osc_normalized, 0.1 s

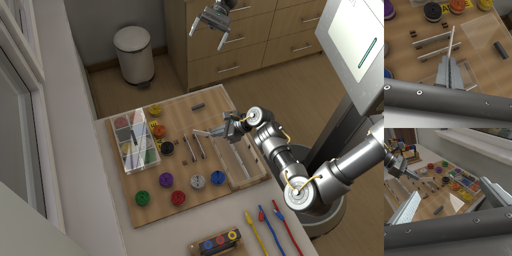R 468 -329 1012, 54 79 -27, 83 -47 30, 110. L 488 -21 828, 65 -27 -70, -38 -92 0, 2. Base. Camera 676 609 1852, -9 -54 -83, -99 16 0

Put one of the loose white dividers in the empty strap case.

[0.000, 0.000, 0.000, 0.000, 0.000, 0.000, -1.00, -0.066, -0.015, -0.002, -0.003, 0.003, 0.110, 0.99, 0.000, 0.000, 0.000]
